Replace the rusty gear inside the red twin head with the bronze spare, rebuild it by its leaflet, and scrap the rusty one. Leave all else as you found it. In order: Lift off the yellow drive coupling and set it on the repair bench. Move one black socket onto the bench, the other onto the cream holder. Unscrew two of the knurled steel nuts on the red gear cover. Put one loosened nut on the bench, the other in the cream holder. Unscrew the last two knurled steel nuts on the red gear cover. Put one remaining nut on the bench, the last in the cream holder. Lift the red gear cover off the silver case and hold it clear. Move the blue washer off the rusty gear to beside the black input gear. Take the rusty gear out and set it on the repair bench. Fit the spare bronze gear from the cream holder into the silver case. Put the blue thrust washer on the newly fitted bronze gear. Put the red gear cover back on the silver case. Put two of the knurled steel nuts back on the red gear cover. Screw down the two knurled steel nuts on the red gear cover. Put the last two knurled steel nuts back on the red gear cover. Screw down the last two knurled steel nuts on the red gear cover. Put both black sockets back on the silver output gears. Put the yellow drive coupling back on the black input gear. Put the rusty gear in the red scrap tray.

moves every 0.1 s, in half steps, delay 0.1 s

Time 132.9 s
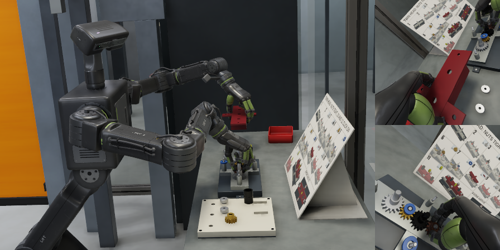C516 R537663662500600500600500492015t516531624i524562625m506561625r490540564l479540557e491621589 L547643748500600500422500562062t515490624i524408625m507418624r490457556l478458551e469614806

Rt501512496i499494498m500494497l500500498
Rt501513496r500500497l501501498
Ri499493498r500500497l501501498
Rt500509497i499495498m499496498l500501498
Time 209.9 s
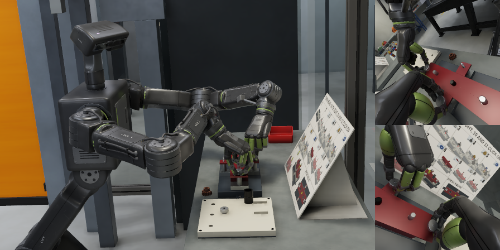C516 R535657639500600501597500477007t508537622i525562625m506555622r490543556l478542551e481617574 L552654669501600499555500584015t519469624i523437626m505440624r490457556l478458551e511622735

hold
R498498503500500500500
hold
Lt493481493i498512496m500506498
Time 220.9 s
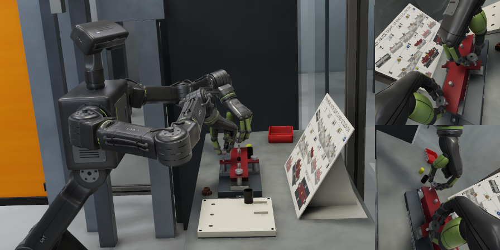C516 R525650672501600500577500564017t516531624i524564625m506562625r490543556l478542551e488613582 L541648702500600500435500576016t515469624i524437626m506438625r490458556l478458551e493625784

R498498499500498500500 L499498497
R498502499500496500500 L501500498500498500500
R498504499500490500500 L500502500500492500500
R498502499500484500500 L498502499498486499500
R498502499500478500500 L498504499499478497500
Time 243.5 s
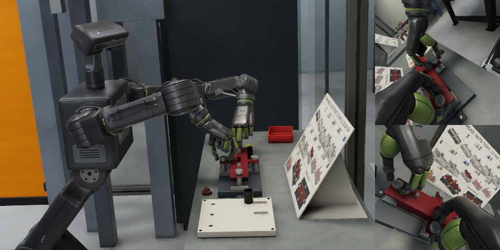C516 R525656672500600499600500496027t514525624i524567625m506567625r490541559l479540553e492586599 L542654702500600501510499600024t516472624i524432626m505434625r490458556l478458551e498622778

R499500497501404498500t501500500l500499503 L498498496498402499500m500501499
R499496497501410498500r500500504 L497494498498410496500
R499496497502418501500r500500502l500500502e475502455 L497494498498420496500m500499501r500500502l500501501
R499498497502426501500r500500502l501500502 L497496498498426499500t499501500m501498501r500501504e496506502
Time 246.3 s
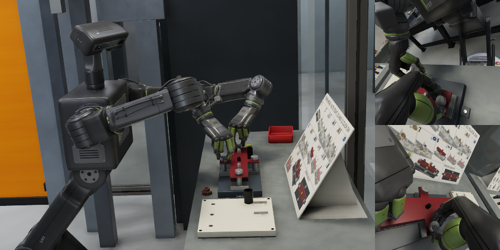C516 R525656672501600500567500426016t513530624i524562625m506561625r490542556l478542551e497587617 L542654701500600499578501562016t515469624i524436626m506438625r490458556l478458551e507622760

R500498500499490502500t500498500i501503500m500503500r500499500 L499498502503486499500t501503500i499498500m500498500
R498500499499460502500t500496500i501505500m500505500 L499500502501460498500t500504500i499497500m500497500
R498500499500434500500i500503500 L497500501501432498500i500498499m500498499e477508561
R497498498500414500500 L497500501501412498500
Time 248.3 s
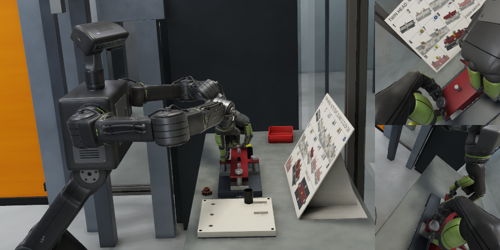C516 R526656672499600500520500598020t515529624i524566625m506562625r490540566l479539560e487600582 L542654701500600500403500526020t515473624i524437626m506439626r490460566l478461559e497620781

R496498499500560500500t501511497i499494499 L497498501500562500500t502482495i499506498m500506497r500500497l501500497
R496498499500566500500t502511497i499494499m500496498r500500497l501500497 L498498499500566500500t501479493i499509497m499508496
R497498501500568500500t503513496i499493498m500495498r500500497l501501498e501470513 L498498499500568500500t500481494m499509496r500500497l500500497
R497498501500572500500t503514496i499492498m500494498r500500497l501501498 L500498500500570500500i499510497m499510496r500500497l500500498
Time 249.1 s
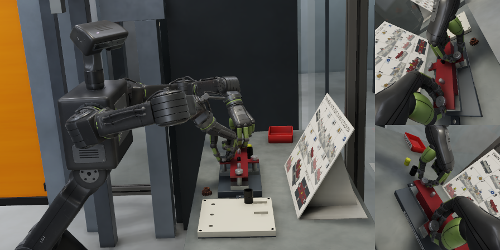C516 R525656671500600500595500531015t513532624i524564625m506560624r490540559l479540553e488589588 L542654701500600500474500597016t516470624i524438625m506440625r491460559l479460554e494621785

R499498502500598500500m500494498r500501498e533490588 L499500502499598502500i498509497r500499498l500500498
R499500502499598502500 L500500500499598502500
R501498503499600502500e525500593 L500498500502598501500
R501498503499588502500t506520493r499501499l500501499 L500498500503588499500t499482494i498510497m500509496r499499499l500499499
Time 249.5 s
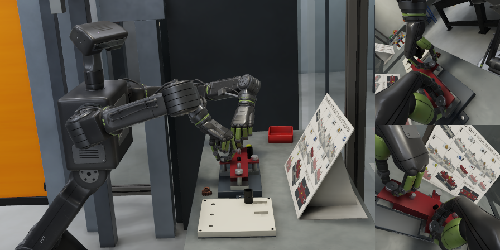C516 R525656671500600501591500460015t513531624i523563625m506560624r491541557l479541552e494587605 L542654701500600499546501589016t516469624i524437625m506440625r491459557l479460552e502623772

R500498500497572501500t507519494 L499498502503572499500
R500500500499546502500 L499498502503546499500
R500500500500520500500t508520494r500502499 L499498502503520499500r500498499l500499500
R500498500
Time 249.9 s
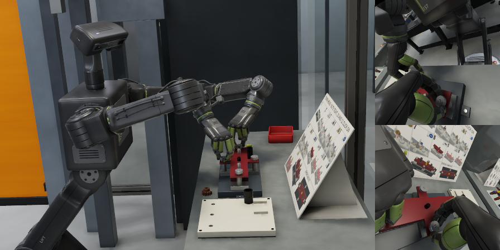C516 R525656672500600500565500424015t512531624i523563625m506560624r490542556l478542551e497588618 L542654701500600499580501560016t515469624i524437625m506439625r490459556l479459551e508621759

hold
R498498499500500500500
hold
hold
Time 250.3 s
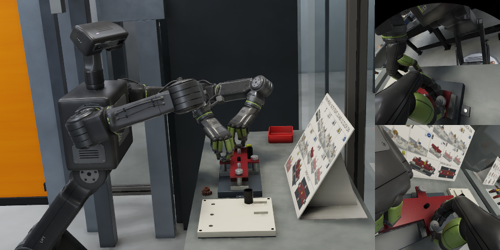C516 R524656671501600501564500423015t514531624i523563625m506560624r490543556l478542551e497588618 L542654701500600499580500560016t515469624i524437625m506439625r490457556l478458551e508621758

hold
Rt508520493m500495498
Rt504511497i499495499m500497499 Lt499490497i499506498m500506497
R502500501499502502500t500501500i500499500m500499500 L501498503503502499500t500499500i500501500m500501500
R503500502499492502500t499498500i500502500m500502500 L501498503503490499500t500502500i500498500m500498500
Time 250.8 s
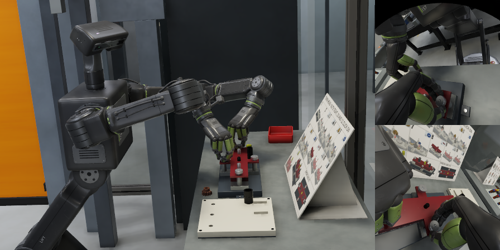C516 R524656671501600501564500423016t514531624i523564625m506560624r490543556l478542551e497588618 L542654701500600499580500560016t515469624i524437625m506439625r490457556l478458551e508621758

R502500501499468502500t500497500i500504500m500504500 L501500503503466499500t500504500i500496500m500497500
R500498500500442500500t501497500i500504500m500504500 L499500502501442498500t500504500m500497500
R498498499500420500500i500501500e484490432 L496500502501420498500
R497498498500408500500 L494498501501406498500t500501500
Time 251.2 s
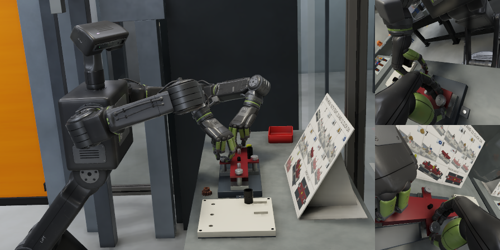C516 R525656672501600500580500440024t513527624i523567625m506564624r490543556l478542551e497588614 L542654701500600500564500577024t515473624i524432626m506435626r490457556l478458551e506622764

R495498497500402500500 L496496499498402499500e456504579
R496498495500402500500 L497496498498402499500
R498498496500404500500t501500500i500501500m500502500r500498504l500499504e467512416 L496500499500402500500m500498500r500501501l500500501
R499498497500408500500m500503501r500499503l500499503 L496500499499406497500m500498499r500502504l500502503
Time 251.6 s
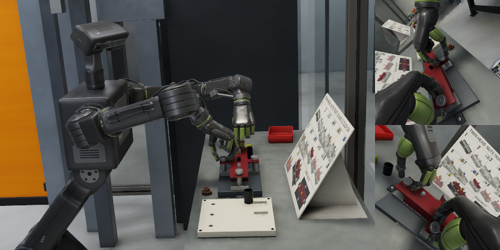C516 R525656672500600500600500508025t513526624i523566625m506564624r490543556l478542551e491588595 L542654702500600500497500600025t515473624i524432625m506434626r490457556l478458551e497623780

R498498499501414498500r500498507l501498506e472506448 L497496498499414497500t500501500r500501503l501503504
R498498499503420499500t501500500r500499504l500499503 L497496498498422499500r500501506l500501504e493504507
R499496497502426501500r500500504l500500503 L497496498498426499500r500501505l500500503
R501498498500432500500r500500502l500500502 L497498498500430500500r500500504l500500503
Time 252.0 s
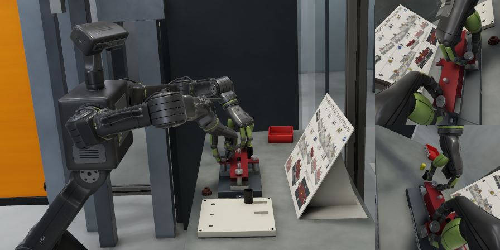C516 R525656672500600500574500567026t514526624i523567625m506567625r490541562l479540556e485589584 L542654702500600500437500578027t515474624i524432625m506432625r490459560l478460555e492622786

R500498500501434498500t500505500i500496500m500495500r500499503l501499503 L498498499500434500500t500496500i499506500m500504500r500500504l501501504
R501498498502436501500 L498496499500436500500l501501503
R499498497502444501500t500505500i500495500m500495500 L497496498500444500500t500496500i500506500m500504500
R497498501501464498500t500505500i501500500m500496500 L497498498501464498500t500501500i500501500m500504500
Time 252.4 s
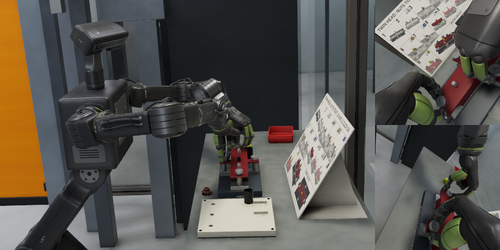C516 R526656672500600500527500596020t515529625i524565626m506563625r490540566l479539560e486598582 L542654702500600500405500532021t515472624i524436626m506436625r490459566l479461560e496623781

R496500499498490499500t500506498i500496499m500497499l500500499 L498498499501490498500m500504500
R496500499500522500500t501514496i499492498m500495497r500500497l500500498 L497498501500522500500t501493498i499505498m500502499r500500499l500500499
R496498499500546500500t501516494i498491497m500493496l501500497 L497498501501546503500t502485496i499508498m500504498r500500497l500500497
R497498501500560500500t502517494i498491497m500492496r500500497 L497498501502560501500t501488497i499507498m500502498l501500497
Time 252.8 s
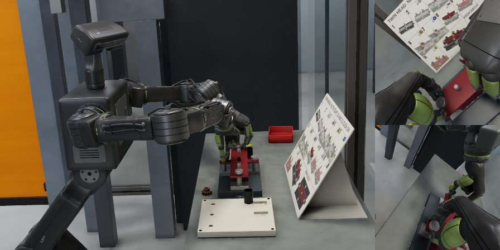C516 R525656672500600500524500597017t515531624i524564625m506562625r490540565l479539559e486598582 L542654701500600500404500529019t515473624i524438625m506439625r490459566l479461560e496623781

R497498501500564500500t504517494i498490497m500491496r500500497l501501497 L497498501500566500500t501488497i499507498m500503498r500500497
R497498501500566500500m500492497r500500497e501476513 L497498501497568501500t500488497i499508497m500504498r500500497l501499497
R497498501500572500500r500500497l500500498 L500498500499572502500t500486496i498510497m500505498
R497498501502576501500t504518494r500500497l500500498 L500498500500576500500t501484496i498511497m500506498r500500497l500500498
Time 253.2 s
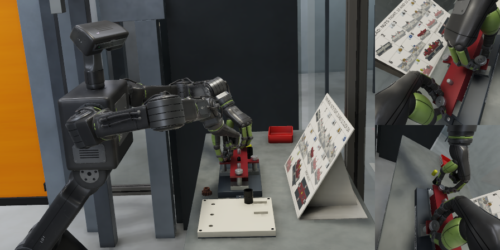C516 R525656671500600500566500575016t514532624i524564625m506561624r490540561l479539555e485590583 L542654701500600500429500570017t515470624i524438625m506439624r490459562l479461556e492623786

R497498501502584501500 L498498499500582500500t501483494i498512496m500507497r500500497l500500498
R497498501500592500500 L499500502499590502500l500500498
R499498502500596500500r500501498l500501498e533480581 L500500500499596502500r500499497l500499498
R499498502499598502500 L500500500500598500500
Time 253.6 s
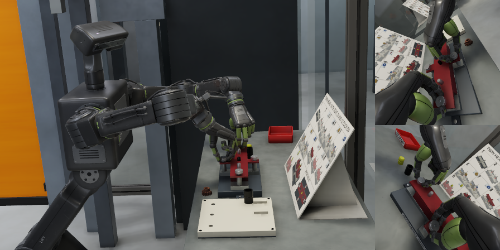C516 R525656671500600501598500522016t514532624i524564625m506561625r490540558l479539553e489588591 L542654701500600500483500598016t515469624i524438626m506439624r491460559l479460553e495624782

R499498502499598502500 L499498502502596501500
R499500502499598502500t505519494r499501499l500501499e526504591 L499498502502598501500t500483495m500506498r499499499l500499499
R499498502497588501500 L499498502502588501500
R499498502497572501500t506518494i499492497m499494497 L499498502500572500500t500485495
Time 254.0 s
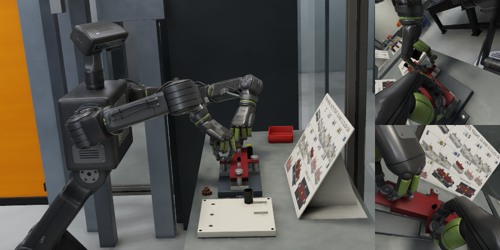C516 R525656671500600501587501451016t513531624i524563625m506561624r490541557l478541551e495586610 L542654701500600500554500584016t515469623i524438625m506439624r490458557l479459552e504624767

R499500502499548502500t503509498i499496499m500497499 L499498502501546498500t500493498i499506498m500503498e517484459
R500498500500522500500t500500499i500501500m501500500r501500500l500499500 L499498502503520499500t500501500i500499500m500500499r501500500l500501501
R498498499500492500500t500498500i500503500m501502500 L499498502503490499500t500503500i500498500m500498500e501482510
R498498499499462502500t500496500i500505500m500504500 L499500502501462498500t500504500i500497500m500497500
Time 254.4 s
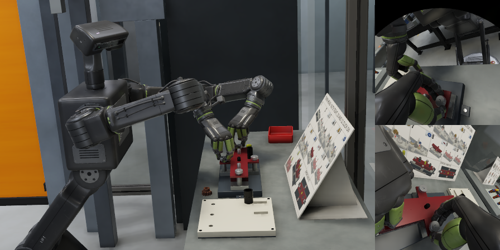C516 R525656672501600500564500423018t513529624i524563625m506561625r490541556l478541551e497588619 L542654701500600500580500560017t516469624i525436626m506437624r490458557l478459551e508621758

R497498501499436502500t501498500i500503500e490490453 L498500503501436498500
R497498501500416500500 L497500501500414500500t500501500
R497498498500406500500m500502500r499499503l501500502e478496416 L498498499499402497500
R498498496500404500500t501500500m500502500r499499504l501499505 L497498498499400497500
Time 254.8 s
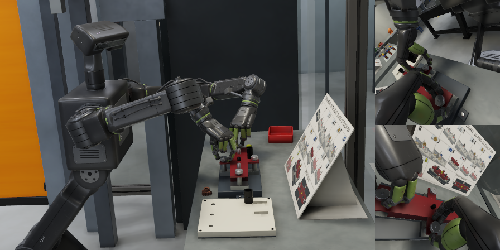C516 R525656672500600500591500458025t513526624i524567625m506565625r491541556l478540551e495586609 L542655702500600501548500588025t515473624i525433626m506434624r491458557l478460552e503621770

R498498496501404498500i500501500m500502500r499501505e469510413 L497496498498402499500
R498498496501404498500t501499500r500500505 L497496498498402499500
R499496497500408500500r500499504l500500503 L497496498498408499500
R499498497500416500500r500499503l500500503e474506452 L495496497498416496500
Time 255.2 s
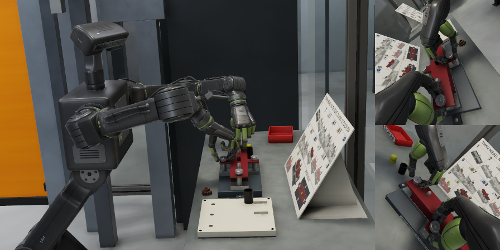C516 R525656672500600499596500529026t514526624i524568625m506567625r490541562l479539556e489588591 L542655702500600501475499597024t515473624i525433626m506434624r491458557l478460552e495621784

R501498498503422499500r500500502l500500502e480498468 L497496498499422497500i499499499m500499500r499501504l501500502e495506508
R501496498503428499500r500500502l500500502 L497496498498428499500t500501501i499499500m500499501l500500502
R501496498503434499500 L498498499498432499500m500498501l501501505
R500498500500438500500t501504500i500496500m500496500e507548490 L498498499500436500500t500497501i500504500m500503501r500501506l500501506
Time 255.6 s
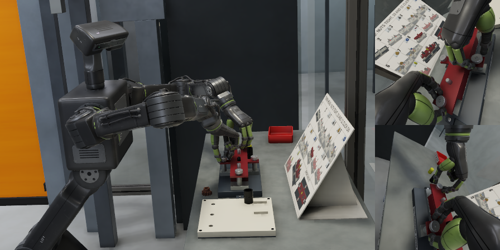C516 R525656671500600499562500578027t514525624i524568625m506567625r490540565l478539559e485589583 L542655702500600500425500566025t515473624i524432625m506434624r490459560l479460554e493621786

R500498500500440500500 L497498498500440500500t500495500i500506500m500505500
R498500499500444500500i500496500m500496500 L497498498500446500500t500494500i500506500m500505500
R498498499501466498500t500503500i500501500m500496500 L498496499500468500500t500500499i500505500m500505500
R498500499500494500500m500496500 L498498499500494500500t501491498i499503499m500502499l501500499
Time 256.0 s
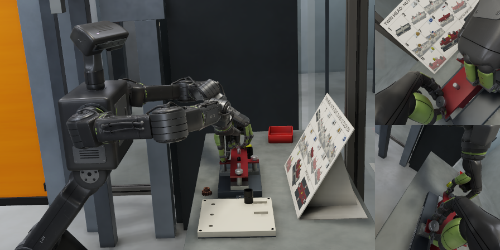C516 R525656672500600500522500598021t515529624i524565625m506563625r490540566l478539560e486599582 L542655702500600500404500526019t514471625i524436626m506437625r490460565l478461559e496621781

R497500498500524500500i499497500m500499500 L498498499502524501500t503483495i499506497m500505497r500500497l501500497
R496498499500548500500t501510497i499493499m500496498r500500498l501500498 L497498501502548501500t504477493i498508497m499507496
R496498499500560500500t502515495i499491497m499494496r500500497e489446502 L497498501500560500500r500500497l501500497
R497498498500564500500t503516495i499491497m499492496r500500497l501501497 L498498499498566499500t501479493i498510497r500500497l501500498
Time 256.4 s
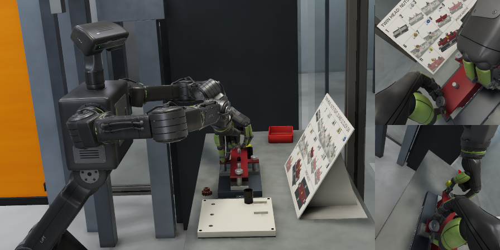C516 R525656672500600500535500594018t514530624i524565626m506562625r490540566l478539559e485596581 L542655702500600501408499540016t516470624i524437625m506439624r490460563l479461557e495621783

R497498501500568500500t504516495r500500497e501472513 L499498497500568500500t499481493l500500498
R497498501500572500500t504517495i498490498m500493498r500500497l501500498 L499498497500570500500t498481493i499512496r500500497l500500498
R497496501500574500500r500500497l500500498 L499498497500574500500t497481494l500500498
R497498501500580500500i498490497r500500497l500500498 L498498499499582502500r500499497l500499498
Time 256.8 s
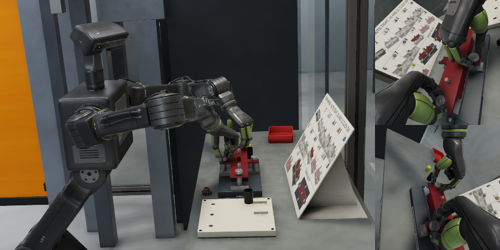C516 R525657671500600500577500564015t514532623i524564625m506560624r490540562l479540556e485589584 L542655702500600501439499579015t519469624i523436625m505440624r490460560l479461555e492621786

R496498502500590500500e531488566 L498498499499592502500t495480493m501504498l500499498
R497498501500596500500r500501497l500501498 L495500497500596500500
R497498501500598500500e532486590 L495498497500598500500t497482494i498514496m501503500r500499499l500499499
R497498501498598499500t507518494l500501498 L492498497502600501500i498516495m500502500l500499499
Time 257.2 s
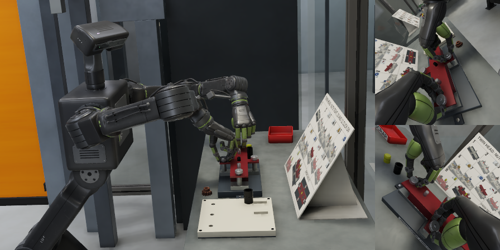C516 R525656671499600501600501504015t512531624i524562625m506560624r490540559l479540554e491587596 L543655702501600500500500600013t514467624i524435626m506443623r490459558l479460552e497623780

R497498501498598499500 L488498500502600501500
R496498502500590500500t512518494r500501499l500501498e520508580 L489498502502590501500t505485495i497518494r499499499l500499499
R499498504500572500500 L491498503503574502500
R499498504497546501500 L491498506504548501500t506484495m501498501r499499499
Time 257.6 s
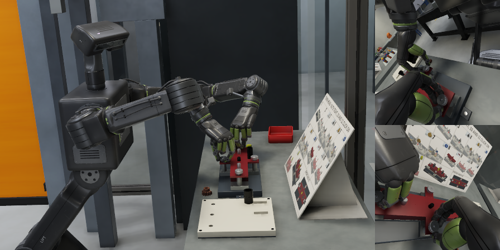C516 R525657671500600501578501438013t508532623i524562625m506558624r490541557l478541551e496586614 L543655700501600498565501576008t510465623i525436626m505447622r490458557l478459551e506622764

R499496504498520499500t514517494m500498499r499501499 L493498507504522501500
R501496506500506500500
Rt515516495i498491497r499501499
R499498502 L498498503500500500500
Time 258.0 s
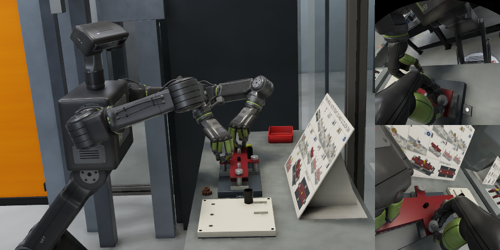C516 R524657671500600500564500423011t509534622i524562625m506556623r490542556l478542550e497587619 L543654700500600499580500560011t513467624i523436626m506445623r490458556l478458551e508621758

hold
Rt515516495m500498499r500501500
hold
hold
